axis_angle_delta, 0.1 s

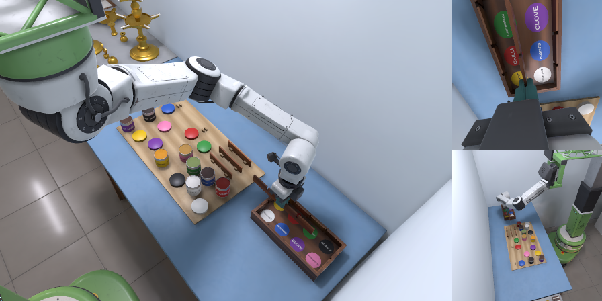R 739 -219 85, 0 1 -100, -100 -2 0, 4. Base. Camera 279 -462 935, 42 47 -78, 77 -64 3

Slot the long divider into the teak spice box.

position: -0.3 -5.1 0.1; rotation: -0.71 -0.71 -0.03 0.2; gripper: 0.0
